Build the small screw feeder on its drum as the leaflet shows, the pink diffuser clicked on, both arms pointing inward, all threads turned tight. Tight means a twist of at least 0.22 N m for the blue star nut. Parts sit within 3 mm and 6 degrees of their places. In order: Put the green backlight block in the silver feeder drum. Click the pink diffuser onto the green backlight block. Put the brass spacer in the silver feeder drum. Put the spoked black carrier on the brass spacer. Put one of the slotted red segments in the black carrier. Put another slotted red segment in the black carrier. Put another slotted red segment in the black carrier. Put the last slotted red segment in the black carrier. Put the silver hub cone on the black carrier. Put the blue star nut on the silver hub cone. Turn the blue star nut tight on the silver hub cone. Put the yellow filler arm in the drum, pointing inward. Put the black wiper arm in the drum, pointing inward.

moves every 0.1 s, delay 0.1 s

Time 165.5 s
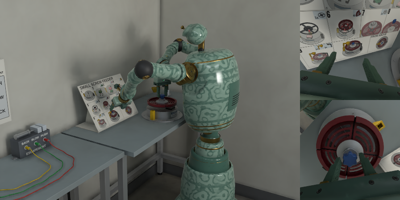C517 R518671800499600499421499439047e550593862 L447676748463569562586501550070e491595660

R500499500500450501500
R501499500500468500500
R500500500500488500500
R500500500
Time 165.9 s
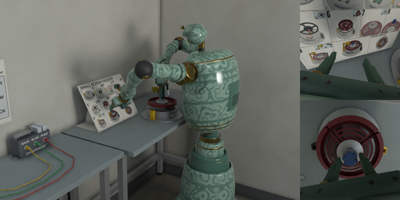C517 R518671800499600498477498403047e550590861 L447676748463569562586501550070e491595660

R501500500500500500460
R501499500500500500460
R501499500500500500460
R501499501501501500490
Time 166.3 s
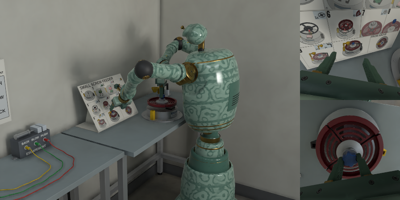C517 R518671800499600498479498402033e550590861 L447676748463569562586501551070e491595660

R501499501501503500490
R501499501500520500490
R501499501500541499500
R501499500500552499500
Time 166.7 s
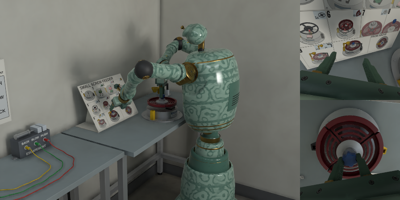C517 R518671800499600498467498406033e550591861 L447676748463569562586501551070e491595660

R501499500500554499500
R500499500500553499500e499510503
R500499500500553499500
R500499500499553499500
